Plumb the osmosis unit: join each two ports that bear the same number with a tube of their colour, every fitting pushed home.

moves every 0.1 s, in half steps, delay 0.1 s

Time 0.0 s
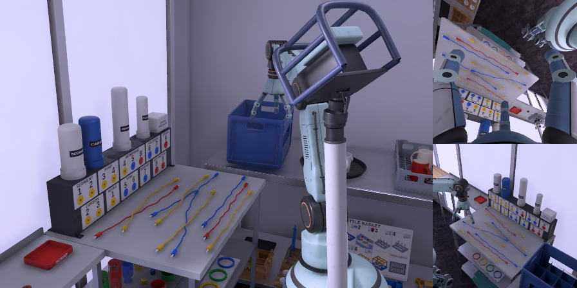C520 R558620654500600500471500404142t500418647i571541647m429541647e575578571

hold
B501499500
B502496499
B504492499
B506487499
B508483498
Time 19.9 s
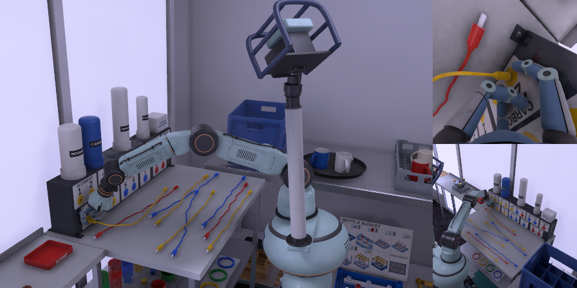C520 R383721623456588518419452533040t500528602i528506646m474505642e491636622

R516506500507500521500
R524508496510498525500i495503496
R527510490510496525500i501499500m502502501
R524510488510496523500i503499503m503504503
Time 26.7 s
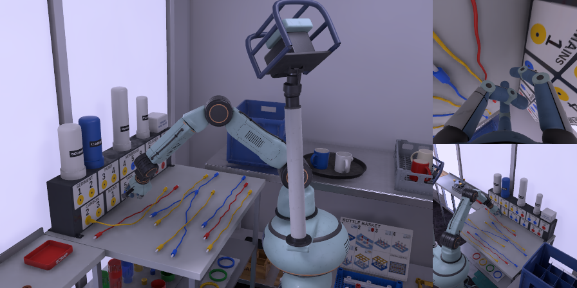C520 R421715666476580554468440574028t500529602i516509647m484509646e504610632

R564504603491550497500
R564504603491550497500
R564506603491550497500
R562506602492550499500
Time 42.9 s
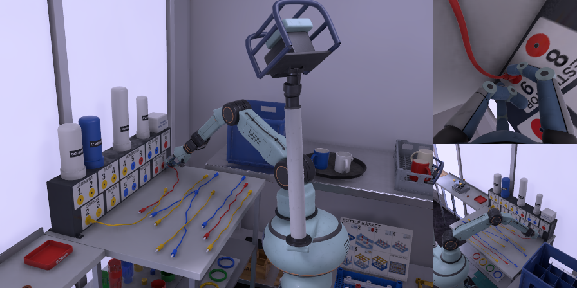C520 R442722771434571525434429525031t500528602i522502641m479503641e524629696

Ri496503503m504503503
Rm501502503
Rt500500501
Ri500501501m500501501
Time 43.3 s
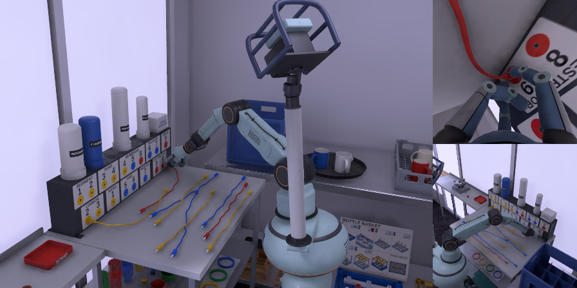C520 R442722771434571525434429525028t500528600i517509646m483509646e524629696

Rt500500502
hold
R502496498500498500500i499500500
R513472490500496500500
R522448472500490498500
R510456432499472494500
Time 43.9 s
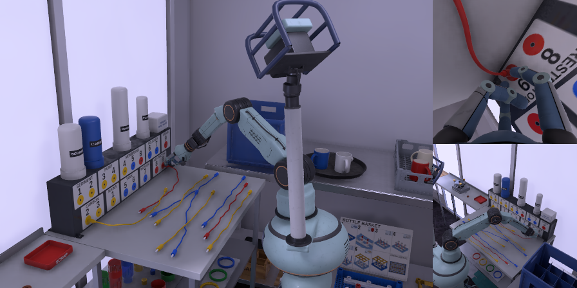C520 R444718770434571524433429524028t500528602i517509646m483510646e525626695

R492480396499456492500
R481496377498450490500
R478502372498446488500
R476506372498446488500
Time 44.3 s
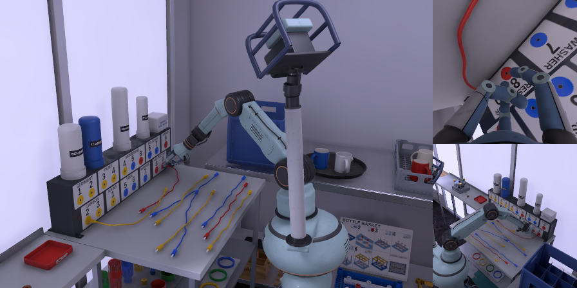C520 R442714746434575503425434501028t500528603i516509646m483510646e526617689

R476506372500446488500
R474506372502446490500
R474506372502446490500
R477506374502448490500
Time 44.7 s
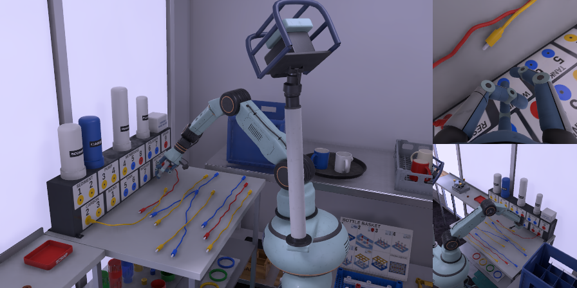C520 R436715718444580479426440470028t500528602i516509646m483510646e521614682

R477506374503448491500
R474506372505448491500
R475504374507448491500
R477504378507450493500
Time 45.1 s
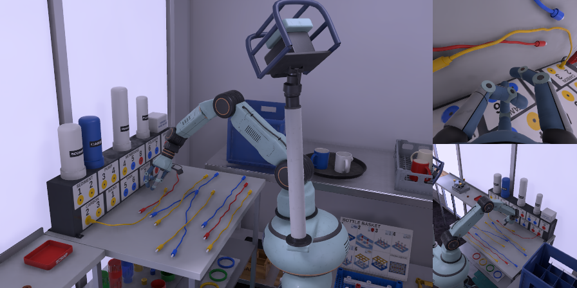C520 R431717689462585463439447441028t500528602i516509646m483510646e514614673

R478504386505454495500
R481504406505464495500
R485504427504474497500
R492502461502486500500
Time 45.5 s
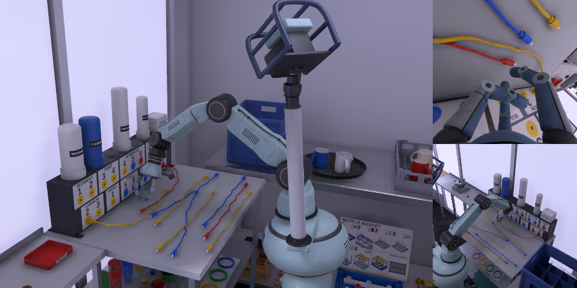C520 R427718666478588458459453422028t500528603i516509646m483510646e508615662

R498500488500496500500
hold
hold
R500500500
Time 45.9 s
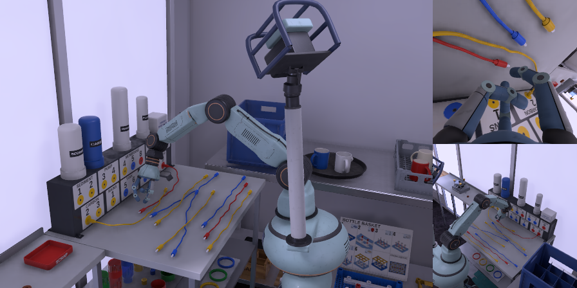C520 R426718663480588458462453420028t500528602i516509646m483510646e506616660

hold
hold
R502516500500504500500
R502532498500506500500
R502538498500506500500
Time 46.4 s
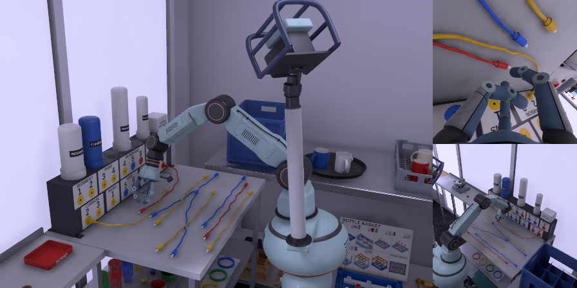C520 R427720663479588458460453421028t500528603i516509646m483510646e506616660

R502536498500506500500
R502530500
R500522500
R500512500
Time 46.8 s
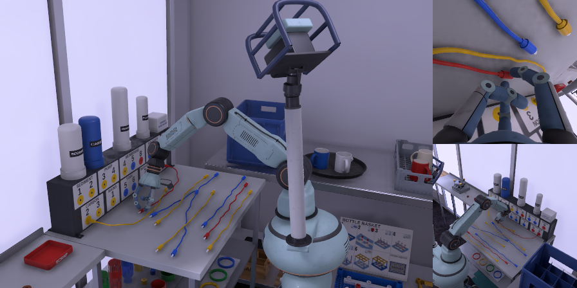C520 R427727662478588459458453422028t500528602i516509646m483510646e504619661

hold
hold
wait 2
Ri483491493m517490493
hold
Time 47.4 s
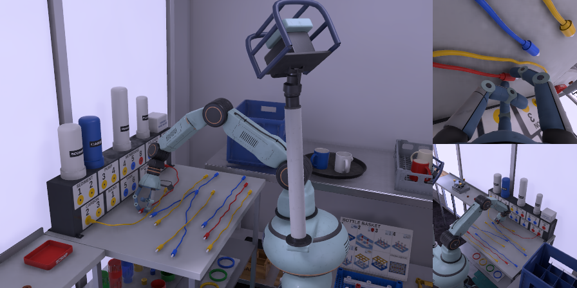C520 R427728662478588459458453422028t500528602i516509646m484509646e504620661

Ri484491493m516491493
Ri481492490m519492490
hold
Ri481495490m519495490
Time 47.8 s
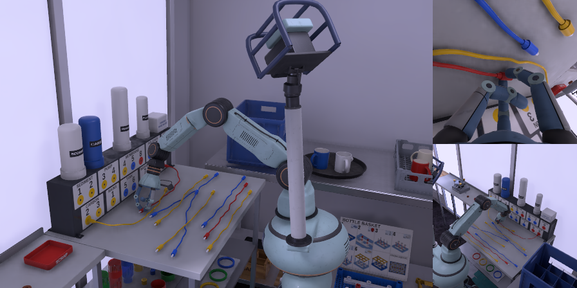C520 R427728662478588459458453422018t500528603i511502645m488502645e504619661

hold
hold
Rt500500499
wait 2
Ri510506499m490506500
Rt500500501m490506499
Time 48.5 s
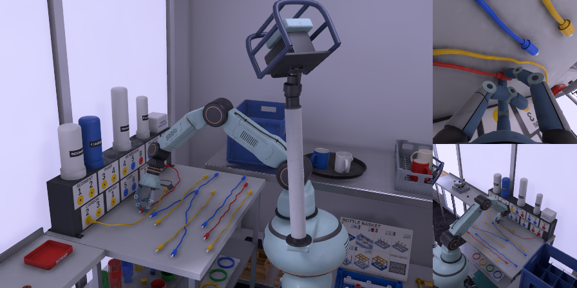C520 R427728662478588459458453422018t500528602i511502645m488502645e504619661

Ri510506499
Ri509505500m493505500
Ri501503502m500502502
Ri497501503m504502502
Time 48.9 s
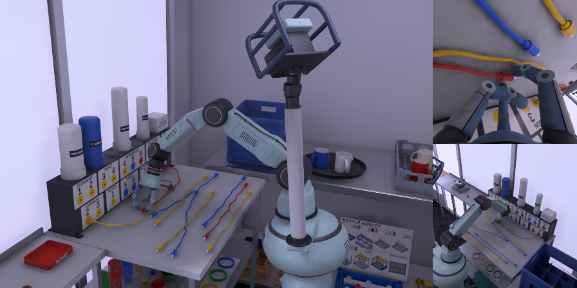C520 R427728662478588459458453422034t500528602i522509643m478508644e504620661

Ri495500503
Rm504500501
hold
hold
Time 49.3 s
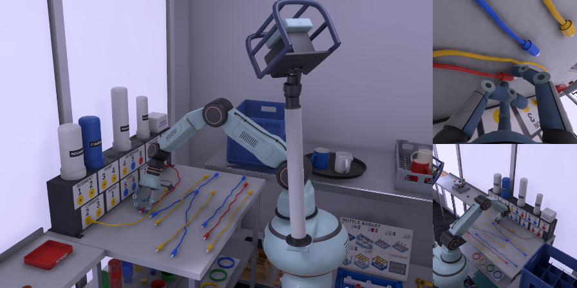C520 R427728662478588459458453422029t500528603i518509647m482509646e504620661

R503502504m501500500
R503502506
R503502504
hold
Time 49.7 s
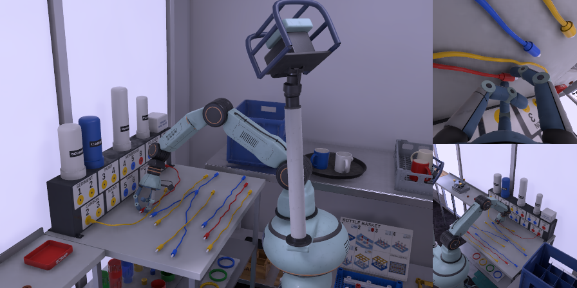C520 R427729663478588459458453422028t500528603i517509647m483509647e504620661

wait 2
Ri491496500m508496500
Ri483491493m517491493
Ri482490491m517490492
Ri480489487m520489487
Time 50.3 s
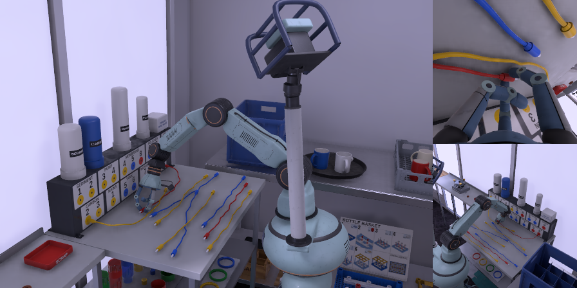C520 R427728663478588459458453422022t500528603i513507647m487507647e504620661

Ri480492488m520492488
Ri480495489m519494489
R500504502m519496490
hold
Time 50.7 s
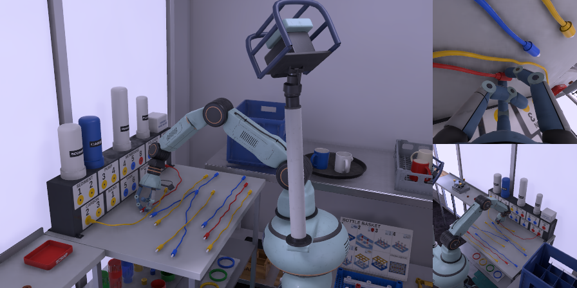C520 R427728663478588459458453422019t500528603i512502645m488502645e504620661

Rt500500499
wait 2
R500498502
R501492504
R502482516500502500500
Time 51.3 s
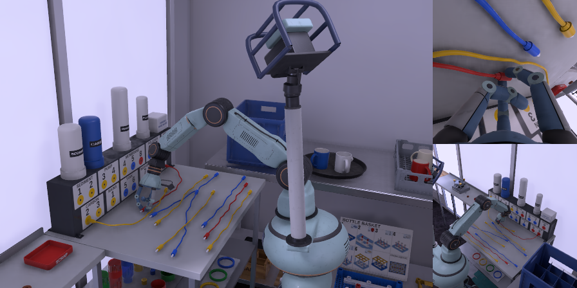C520 R427728663478588459458453422019t500528602i512501645m488501645e504619661

R507468533500506502500
R521452557503516504500
R534442576505528505500
R546438590507538509500
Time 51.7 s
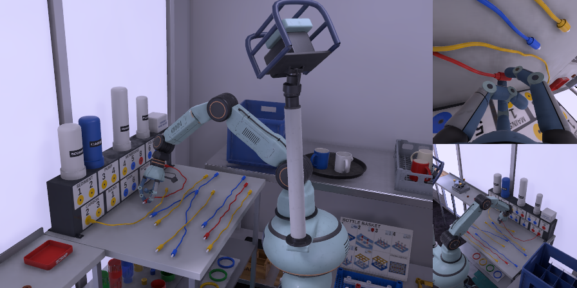C520 R430720673472588462452453426019t500528602i512501645m488501645e508615663

R556444599507544509500
R562448602509546507500
R564452599509544507500
R564454601511544506500
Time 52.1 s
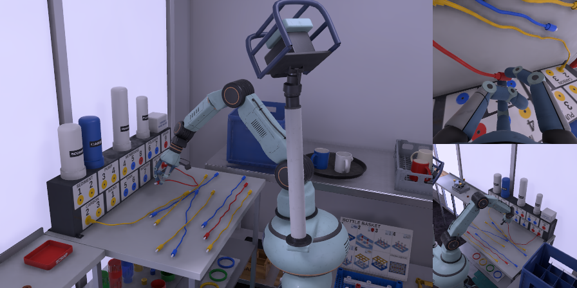C520 R443707695457588479433453442019t500528602i512501645m488501645e523601666

R564456601511544504500
R562456602511544504500
R558456602512544502500
R545462608512544502500
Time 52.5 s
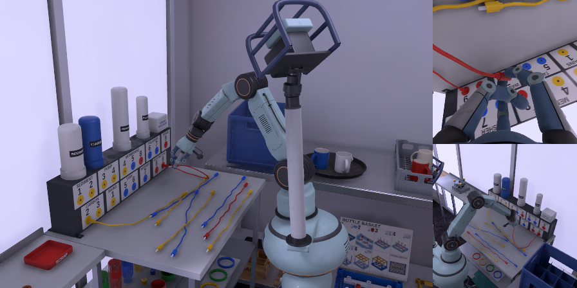C520 R457697718449586502419454464019t500528602i512501645m488501645e535592666

R528468615512546502500
R502480621512546500500
R476490623514546498500
R456502620514546498500
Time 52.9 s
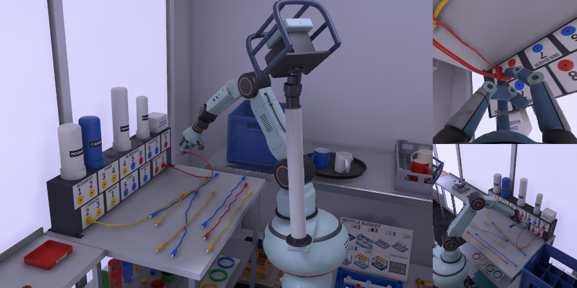C520 R462691744454585526411455489019t500528602i512501645m488500645e538592669

R445510614514544498500
R444514598512536498500
R453514576510526498500
R466514556506514499500
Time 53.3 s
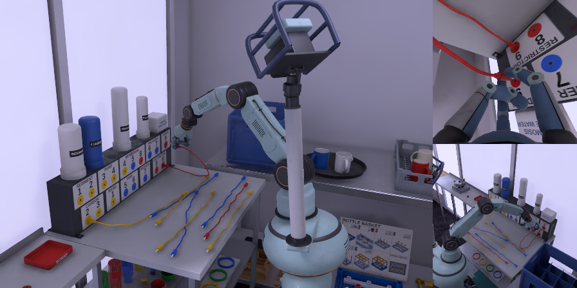C520 R452693768466583545411456512019t500528602i512501645m488500645e528606679

R476512538
R487508518
R495502505
hold
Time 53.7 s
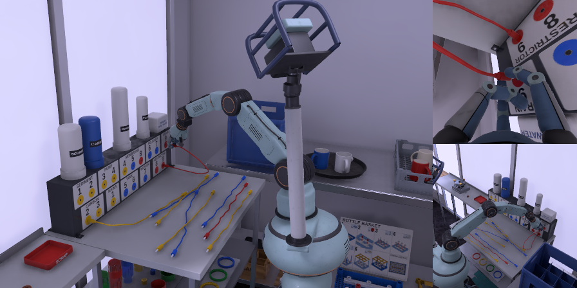C520 R448695775468582547411457515019t500528602i512501645m488500645e523615684

hold
hold
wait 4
R495502505500498502500
R489502508500496502500
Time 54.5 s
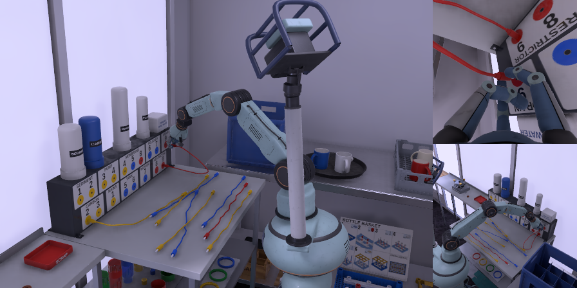C520 R447695775468582547411456515019t500528602i512501645m488500645e523615684

R487502510502494502500
R487502510503494504500
R489502510
R493504509
